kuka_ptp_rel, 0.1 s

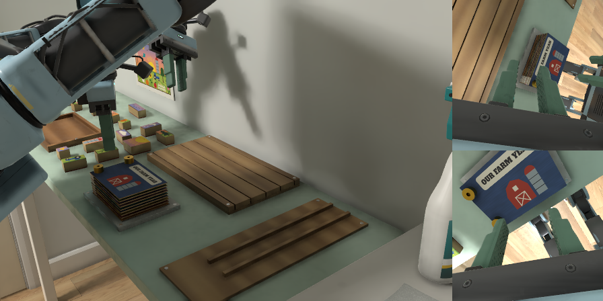R joints 152 12 -105 119 -67 69 121, 349 2 939, 1 1 -100, -39 -92 -1, 50. L joints 118 28 -71 74 120 -93 159, 550 80 993, -31 -55 -77, -87 -16 47, 24. Torso joints 347. Base. Camera 40 -853 1278, 52 76 -39, 81 -58 -5

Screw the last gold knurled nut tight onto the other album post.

R: PTP_REL {A1 0.25, A2 2.63, A3 0.49, A4 1.48, A5 0.01, A6 1.49, A7 -4.51}
